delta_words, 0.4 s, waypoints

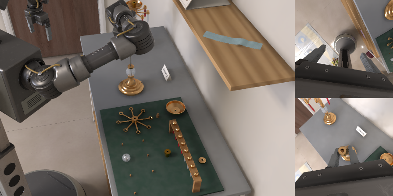R -74 995 1515, 18 82 55, 95 0 -31, 28. L -502 948 1487, 0 100 0, 82 0 -57, 110. Base. Camera 1312, 1 68 74, 100 -1 0

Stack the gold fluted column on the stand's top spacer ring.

R right 1 down 66 near 1 tipaway 0 close 28 L right 0 B500500500
